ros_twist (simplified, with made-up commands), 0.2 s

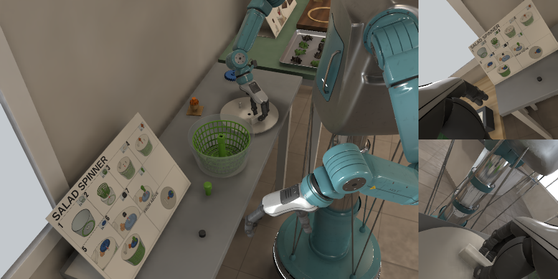R 314 -144 41, 0 0 -100, -64 77 0, 16, tips 15 32 125, 24 62 126, 6 63 125. L 297 551 286, 0 0 -100, -100 0 0, 96, tips 15 12 123, 21 -106 124, 4 -106 125. Base. Camera 371 1077 1006, 8 -74 -66, -100 -6 -6

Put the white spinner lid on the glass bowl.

right_twist: {linear: {x: 0.000, y: -0.001, z: -0.046}, angular: {x: 0.00, y: 0.00, z: 0.00}}
right_gripper: {position: 0.000}
right_thumb: {thumb_x: 0.008, thumb_y: 0.082, thumb_z: -0.032}
right_index: {index_x: -0.007, index_y: -0.049, index_z: -0.013}
right_middle: {middle_x: 0.000, middle_y: -0.042, middle_z: -0.013}
left_twist: {linear: {x: 0.000, y: 0.000, z: 0.000}, angular: {x: 0.00, y: 0.00, z: 0.00}}
left_gripper: {position: 0.096}
left_thumb: {thumb_x: 0.000, thumb_y: 0.000, thumb_z: 0.000}
left_index: {index_x: 0.000, index_y: 0.000, index_z: 0.000}
left_middle: {middle_x: 0.000, middle_y: 0.000, middle_z: 0.000}
cmd_vel: {linear: {x: 0.000, y: 0.000}, angular: {z: 0.00}}
